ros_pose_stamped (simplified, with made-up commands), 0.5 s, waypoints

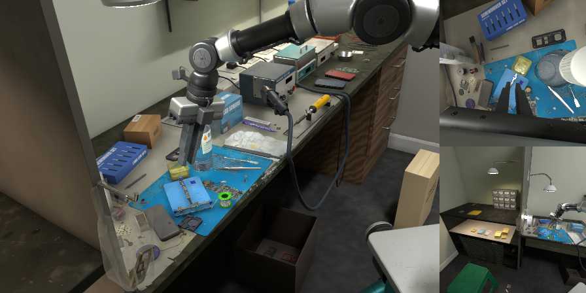R 736 -249 92, 29 0 -96, -83 -50 -25, 14. Camera 705 609 633, -5 -86 -51, -99 11 -7
pose: {position: {x: 0.7363, y: -0.2495, z: 0.0918}, orientation: {x: -0.857, y: 0.494, z: -0.126, w: 0.073}}
gripper: {position: 0.0144}

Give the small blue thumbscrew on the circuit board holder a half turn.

pose: {position: {x: 0.7552, y: -0.2663, z: 0.0784}, orientation: {x: -0.855, y: 0.496, z: -0.133, w: 0.077}}
